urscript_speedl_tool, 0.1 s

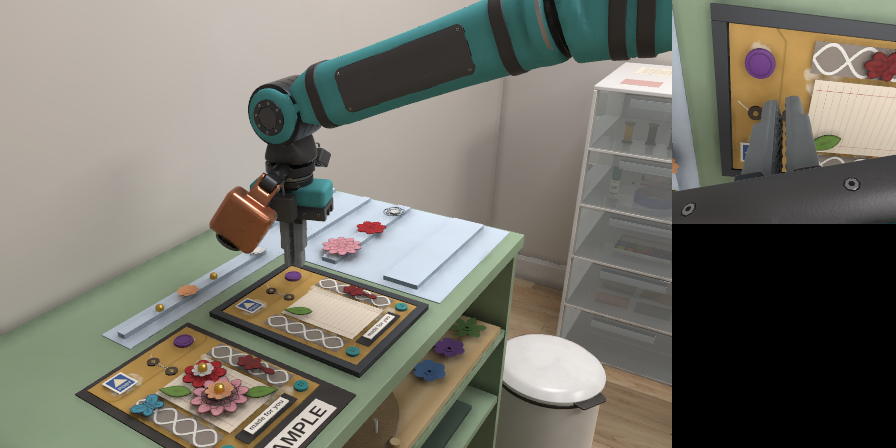R -70 444 846, 0 100 -1, 97 0 -26, 5. Camera 494, -1 42 91, 100 2 0

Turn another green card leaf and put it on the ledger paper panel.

speedl(in_tool([0.200, -0.084, 0.003, 0.02, 0.04, 0.22]), a=5)
rq_move(237)
